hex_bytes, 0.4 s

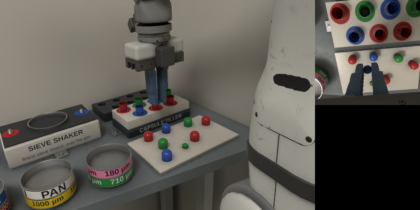R -10 213 515, 1 100 0, 82 0 57, 13. Camera 305, -2 41 91, 100 5 0

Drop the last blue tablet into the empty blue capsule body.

A187418A2800800800E5A
